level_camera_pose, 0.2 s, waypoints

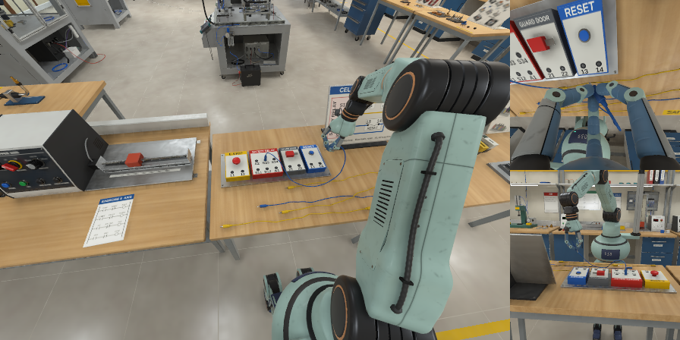R 328 546 519, -12 99 -5, 84 7 -54, 7, tips 0 -10 144, 11 4 144, -12 4 144. Base. Camera 715, 0 81 58, 100 0 0
R582636380488599495584507446007t500500500i500500500m500500500 B500500500

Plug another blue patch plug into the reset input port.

R577636380511598485588483457000i489499494m512499494
